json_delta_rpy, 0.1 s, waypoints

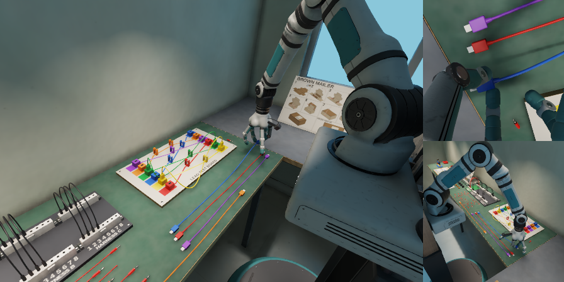R 398 -346 828, -5 0 -100, 98 20 -4, 38, tips 0 -16 148, 112 -37 129, 27 43 147, -9 11 147, -74 -24 147. Base. Camera 162 532 1367, 41 -74 -54, -85 -52 7

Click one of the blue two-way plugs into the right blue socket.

{"arm": {"position": {"x": 7.4, "y": -4.7, "z": 56.1}, "rotation": {"roll": -0.1, "pitch": -0.1, "yaw": 0.5}, "grip": 0.15, "thumb": {"thumb_x": 0.0, "thumb_y": 3.3, "thumb_z": -1.5}, "index": {"index_x": -0.5, "index_y": 0.1, "index_z": 0.5}, "middle": {"middle_x": -0.4, "middle_y": 0.2, "middle_z": 0.5}, "ring": {"ring_x": 2.2, "ring_y": -4.6, "ring_z": -2.3}, "little": {"little_x": -0.5, "little_y": -0.5, "little_z": -0.2}}, "base": {"forward": -0.1, "left": 0.3, "turn_left": 0.0}}
